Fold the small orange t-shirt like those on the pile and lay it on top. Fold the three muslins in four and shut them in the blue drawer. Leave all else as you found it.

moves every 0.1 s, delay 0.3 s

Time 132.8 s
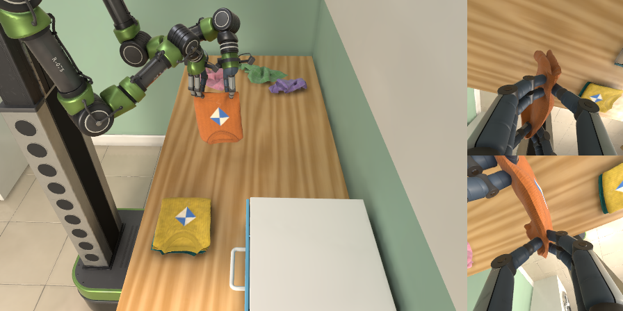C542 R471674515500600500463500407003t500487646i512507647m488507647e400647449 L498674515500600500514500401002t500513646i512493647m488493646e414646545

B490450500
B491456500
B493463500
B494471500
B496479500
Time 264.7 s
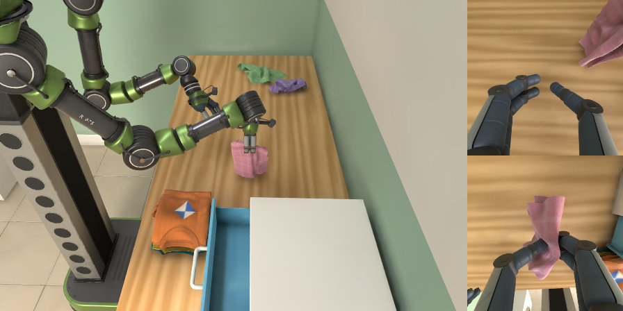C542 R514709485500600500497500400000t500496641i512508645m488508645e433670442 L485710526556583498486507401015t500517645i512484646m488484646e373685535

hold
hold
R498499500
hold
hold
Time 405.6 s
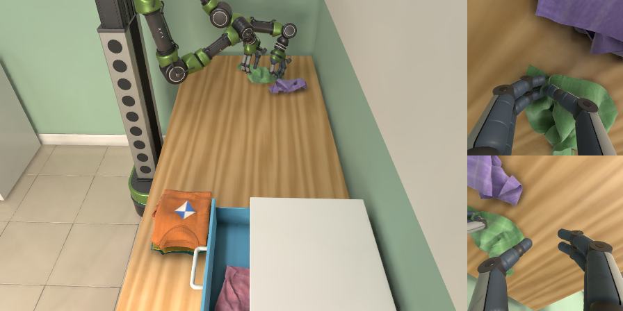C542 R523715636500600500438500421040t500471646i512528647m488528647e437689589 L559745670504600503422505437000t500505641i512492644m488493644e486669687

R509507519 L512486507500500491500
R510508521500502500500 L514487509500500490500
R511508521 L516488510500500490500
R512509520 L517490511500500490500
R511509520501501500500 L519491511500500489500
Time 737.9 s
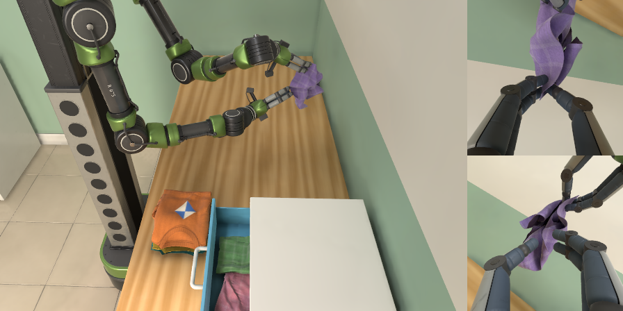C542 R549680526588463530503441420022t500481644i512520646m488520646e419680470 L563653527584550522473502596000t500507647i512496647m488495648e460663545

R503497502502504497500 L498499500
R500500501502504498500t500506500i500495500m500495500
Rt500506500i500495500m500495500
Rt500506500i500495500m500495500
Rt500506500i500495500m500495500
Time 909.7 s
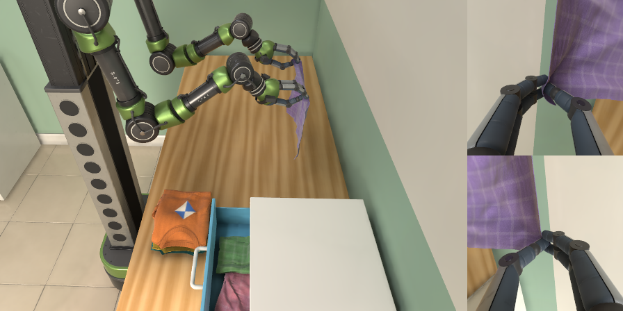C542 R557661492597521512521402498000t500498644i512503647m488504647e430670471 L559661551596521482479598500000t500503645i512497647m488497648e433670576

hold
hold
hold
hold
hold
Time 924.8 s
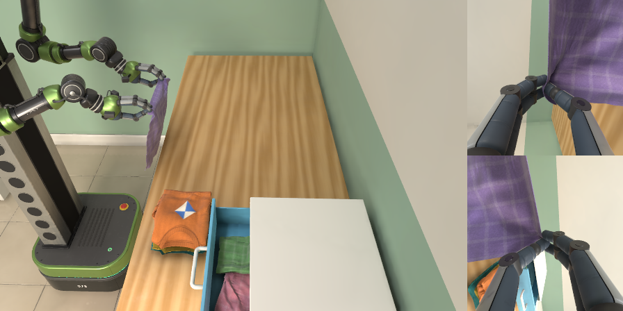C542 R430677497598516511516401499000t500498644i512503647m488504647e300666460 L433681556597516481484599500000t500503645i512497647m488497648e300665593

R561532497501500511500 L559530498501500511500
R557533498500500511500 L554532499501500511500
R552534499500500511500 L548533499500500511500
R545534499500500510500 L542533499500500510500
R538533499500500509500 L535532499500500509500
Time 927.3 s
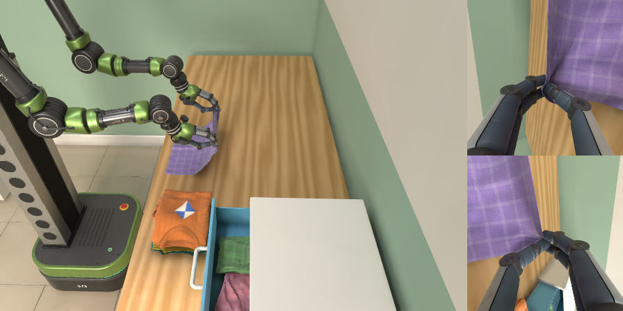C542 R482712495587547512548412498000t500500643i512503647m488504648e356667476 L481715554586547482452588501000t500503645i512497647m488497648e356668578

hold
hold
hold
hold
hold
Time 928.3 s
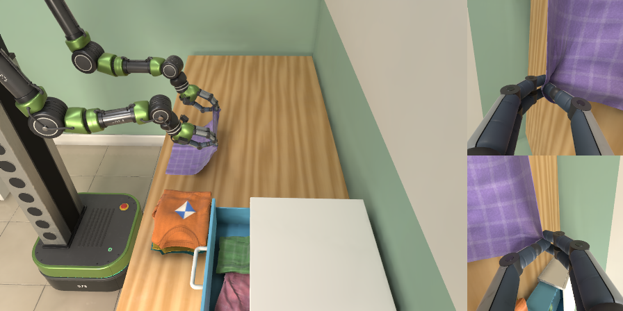C542 R482712495587547512548412498000t500500643i512503647m488504648e356667476 L481715554586547482452588501000t500503645i512497647m488497648e356668578

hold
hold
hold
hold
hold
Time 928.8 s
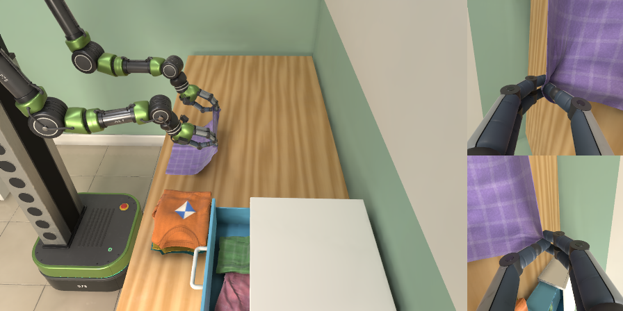C542 R482712495587547512548412498000t500500643i512503647m488504648e356667476 L481715554586547482452588501000t500503645i512497647m488497648e356668578

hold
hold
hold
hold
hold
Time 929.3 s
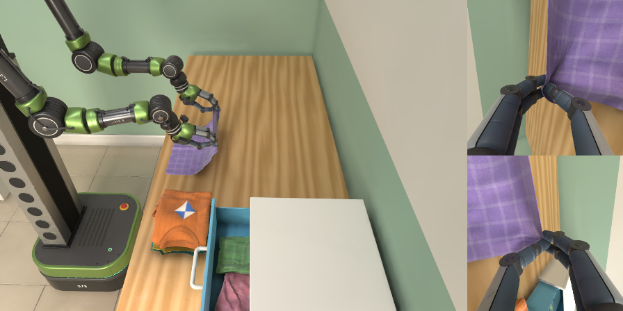C542 R482712495587547512548412498000t500500643i512503647m488504648e356667476 L481715554586547482452588501000t500503645i512497647m488497648e356668578

R499499500
hold
hold
hold
hold
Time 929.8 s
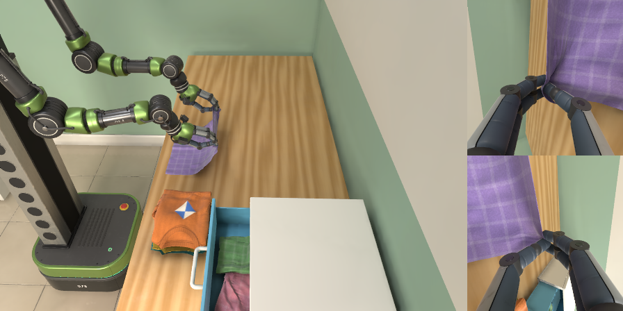C542 R482712495587547512548412498000t500500643i512503647m488504648e356667476 L481715554586547482452588501000t500503645i512497647m488497648e356668578

hold
hold
hold
hold
hold
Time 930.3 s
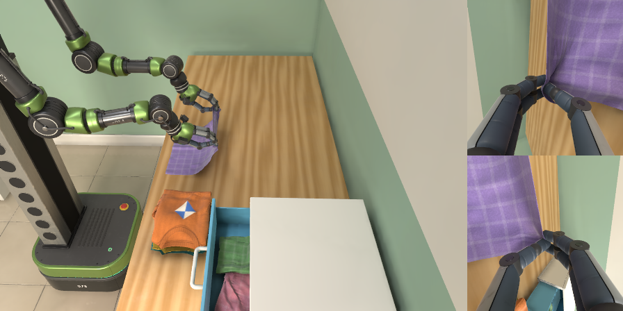C542 R482712495587547512548412498000t500500643i512503647m488504648e356667476 L481715554586547482452588501000t500503645i512497647m488497648e356668578

hold
hold
hold
Rt500519489
hold
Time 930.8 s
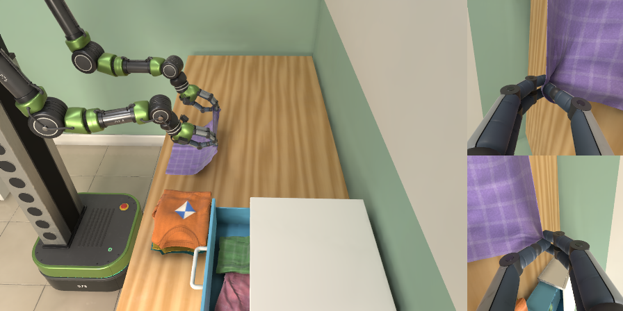C542 R482712495587547512548412498000t500500643i512503647m488504648e356667476 L481715554586547482452588501000t500503645i512497647m488497648e356668578

hold
hold
hold
hold
hold
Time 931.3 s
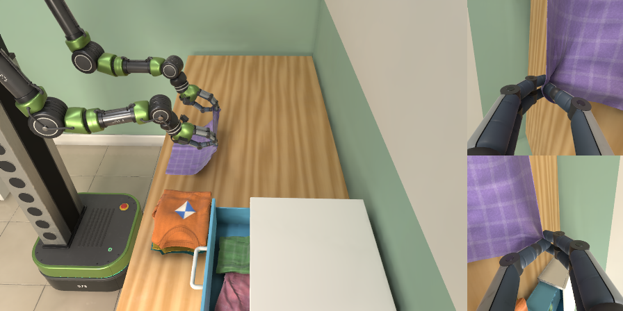C542 R482712495587547512548412498000t500500643i512503647m488504648e356667476 L481715554586547482452588501000t500503645i512497647m488497648e356668578

hold
hold
hold
hold
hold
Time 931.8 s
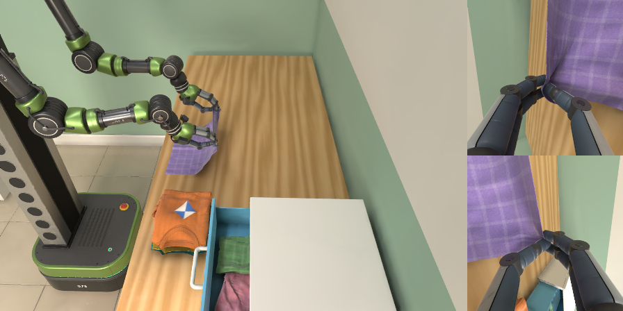C542 R482712495587547512548412498000t500500643i512503647m488504648e356667476 L481715554586547482452588501000t500503645i512497647m488497648e356668578

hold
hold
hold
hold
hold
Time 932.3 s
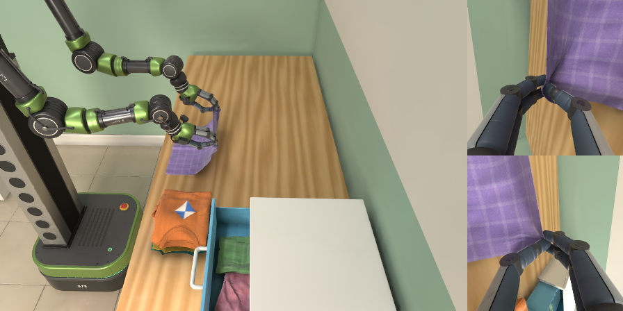C542 R482712495587547512548412498000t500500643i512503647m488505648e356667476 L481715554586547482452588501000t500503645i512497647m488497648e356668578

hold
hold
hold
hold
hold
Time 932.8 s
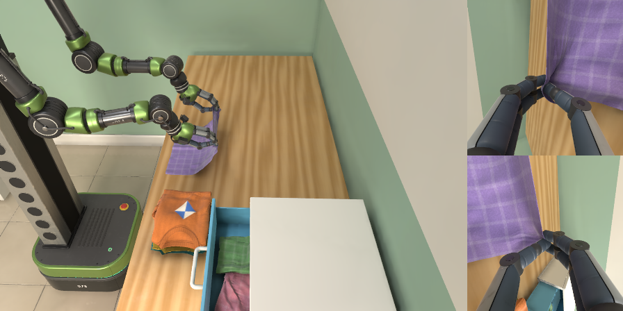C542 R482712495587547512548412498000t500500643i512503647m488504648e356667476 L481715554586547482452588501000t500503645i512497647m488497648e356668578

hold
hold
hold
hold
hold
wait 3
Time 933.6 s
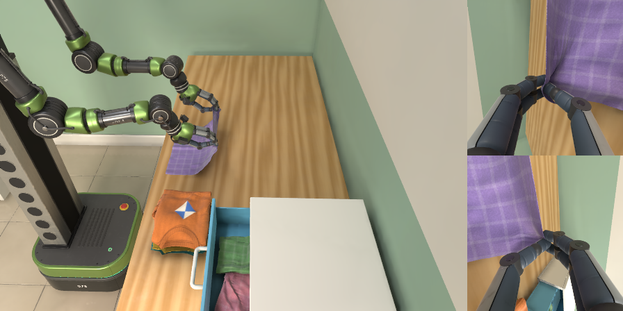C542 R482712495587547512548412498000t500500643i512504647m488505648e356667476 L481715554586547482452588501000t500503645i512497647m488497648e356668578

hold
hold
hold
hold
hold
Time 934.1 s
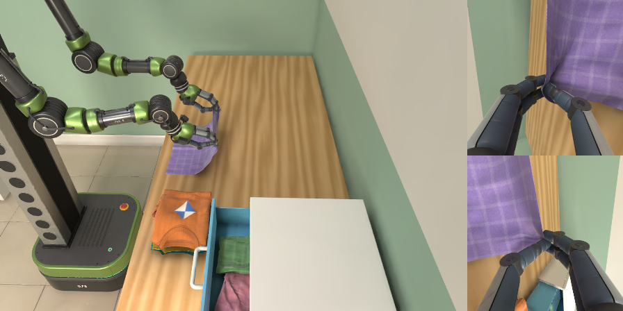C542 R482712495587547512548412498000t500500643i512504647m488505648e356667475 L481715554586547482452588501000t500503645i512497647m488497648e356668578

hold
R498502500 L499502501
R497506501500500501500 L498506501500500501500
R494512501500500502500 L497513501500500503500
R489517502500500504500 L494518502500500504500
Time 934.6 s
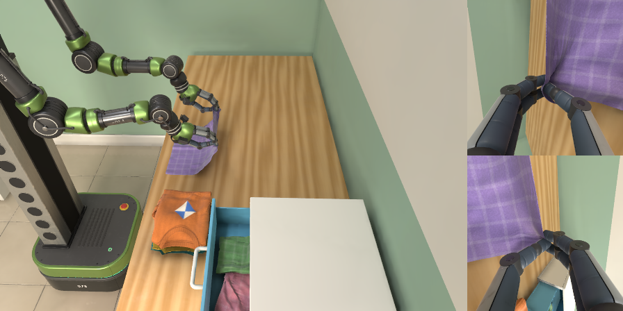C542 R482712495587547512548412498000t500500643i512504647m488505648e356667476 L481715554586547482452588501000t500503645i512497647m488497648e356668578

R481520502500500505500 L488521502500500505500
R474520502500500505500 L482520502500500505500
R469518502500500505500 L477519502500500505500
R467517502501500505500 L475516502500500505500
R466517502501500505500 L474515502500500505500
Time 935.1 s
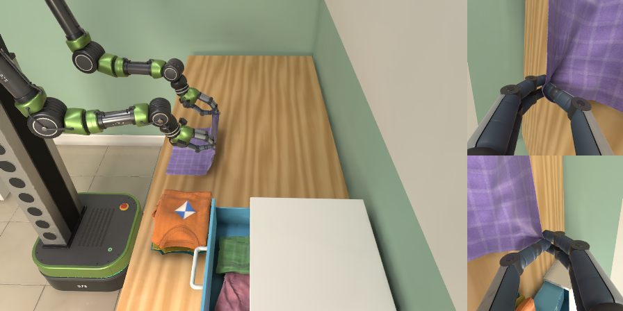C542 R480716495586550512550414498000t500500643i512504647m488505648e355668476 L481719554585550482450586501000t500503645i512497647m488497648e357668578

R466517502500500505500 L473514502500500505500
R467516501500500505500 L473513502500500505500
R467516501500500505500 L472513502500500505500
R466516502500500505500 L472512501500500505500
R467516502500500505500 L471513501500500505500
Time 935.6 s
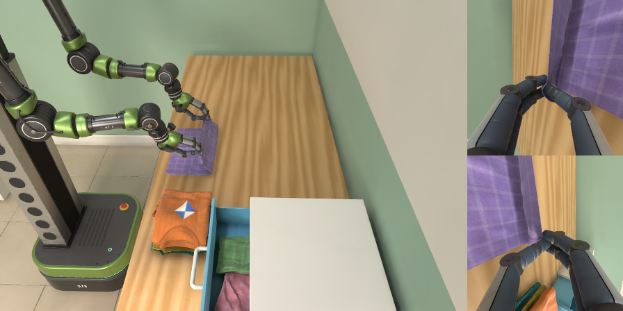C542 R466725496582557512557418497000t500501643i512504648m488505648e345670474 L470728555581556482443582502000t500502645i512496647m488497648e351669579

R469516501500500505500 L473512501500500505500
R473515501501500505500 L476512501500500505500
R480512501 L482509501500500504500
R486508501 L488506501
R493504500500500501500 L493503501
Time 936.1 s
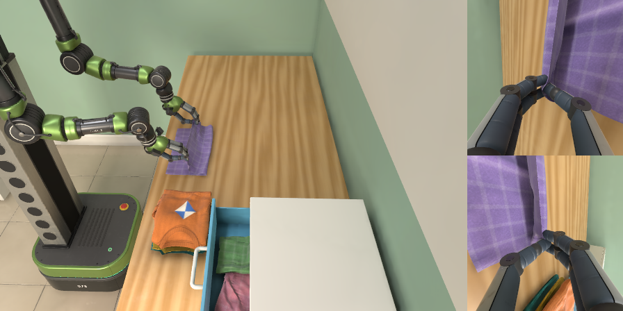C542 R452732497577562512563422497000t500501643i512504648m488505648e336671473 L458733556576562482437578502000t500502645i512496647m488497648e343671580

R496501500
L498500500
hold
hold
hold
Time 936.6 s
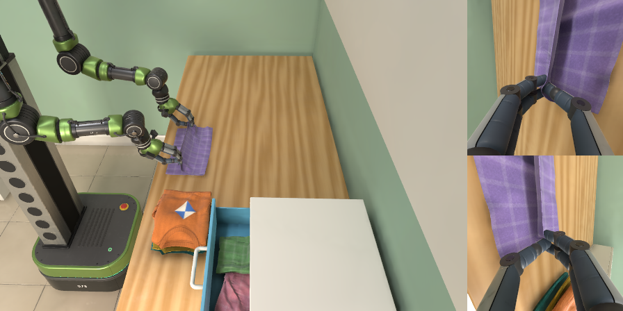C542 R447736497575565512566425496000t500501643i512504648m488505648e333671472 L454736556574565482434575502000t500502645i512496647m488497648e340671581

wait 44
R496501500 L496501500500500501500
R492504500500499501500 L492503500
R486507500500499502500 L486506500500500502500
R481510500500500503500 L482509501500500503500
R479512501500500503500 L480511501
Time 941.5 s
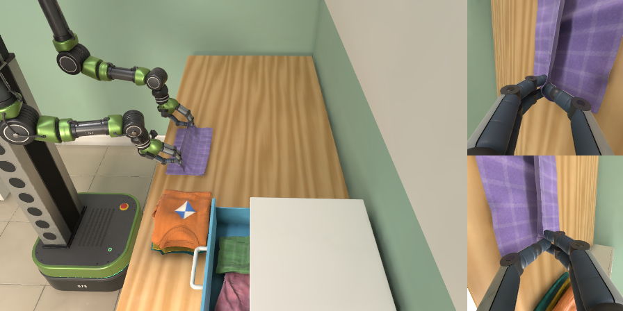C542 R446736497575565512566425496000t500501643i512505648m488505648e333671472 L453736556574565482434575502000t500502645i512496647m488497648e340671581

R479512501500500503500 L480511501500500503500
R482511500 L482510501
R486508500 L486508500
R491505500500500501500 L492505500
hold
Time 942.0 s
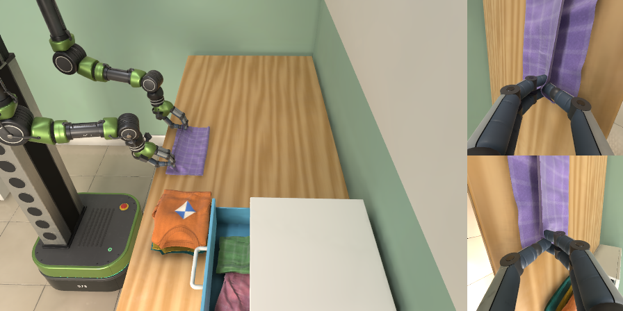C542 R438741498572568512569427497000t500501643i512505648m488505648e329671471 L446741556571568482431573502000t500502645i512496647m488497648e336671581

hold
hold
hold
R501499500 L500499500
R502499500 L501500500
R504500500 L503500500
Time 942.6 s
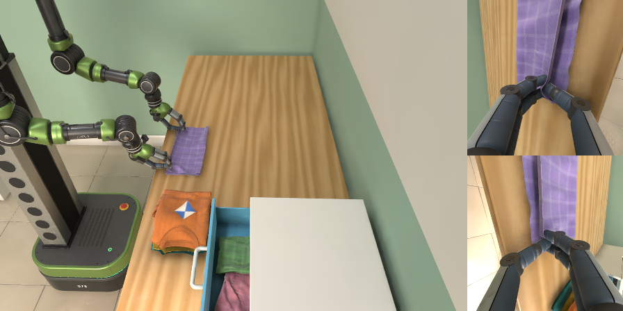C542 R436742498571569512570428497000t500501643i512505648m488505648e326671471 L443742556571568482431572502000t500502645i512496647m488497648e334671582

R504500500t500518489m500480489 L503500500t500478487m500520489
R504499500t500509494i500488493m500488493 L503499500500500501500t500487492i500511494m500512493
R502498499t500492500i500503498m500503498 L502498500t500504498i500496498m500495498
R502497499500500501500t500485502i500511499m500511499 L502497500t500514500i500486500m500490498
R502497500t500481503i500513499m500513499 L502496500t500517501i500486500m500487499
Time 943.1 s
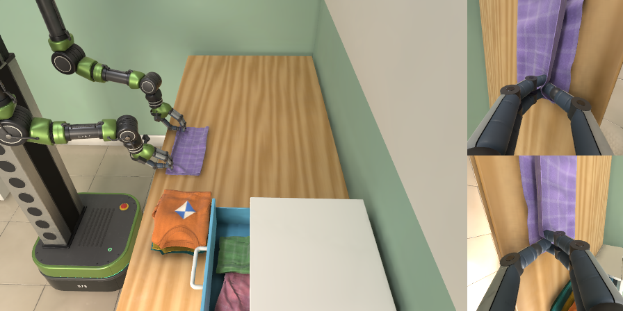C542 R437743498571569512570428497000t500501643i512505648m488505648e328671471 L444743556571569482431572502000t500502645i512496647m488497648e334671582

R502496500t500480503i500513499m500513499 L502496500500500501500t500518502i500486500m500485500
R502497500500500501500t500490501i500507500m500507500 L502496500t500508501i500494500m500491501
R502497500t500497500m500503500 L502497500
R502497500500500501500 L502498500501500501500
R502497500t500501500 L502497500
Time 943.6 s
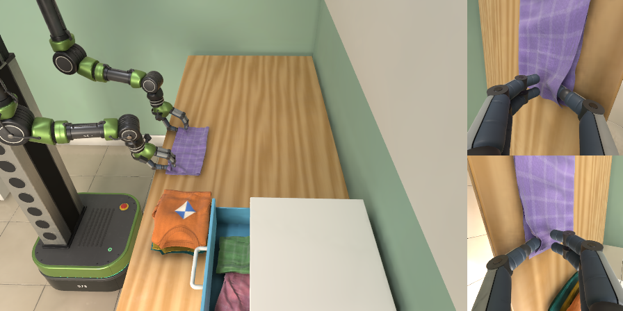C542 R438742498571569512570429497020t500480645i512518646m488518646e329671472 L445742556570569482430571502020t500519645i512482646m488483646e336671581

Ri500499500 L502497500
R501498500
Lt500499500
hold
R499499500
